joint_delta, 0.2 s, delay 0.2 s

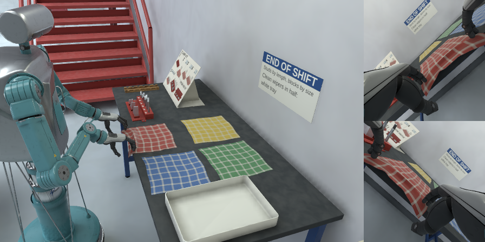R joints 15 29 -60 121 -29 -75 68, 401 -100 10, 33 0 -95, 95 0 33, 59, tips 15 12 125, 21 85 126, 4 87 125. L joints 14 31 -61 122 -30 -75 70, 397 107 10, 33 0 -94, -94 0 -33, 61, tips 15 -11 125, 21 -84 126, 4 -89 126. Torso joints 336. Base. Camera 274 -1277 834, 29 82 -49, 95 -32 2

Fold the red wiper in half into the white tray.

R463502458427271577643496t500503500i500496499m500496500 L466498463423277575637490t500496499i500504499m500506500 B500500500
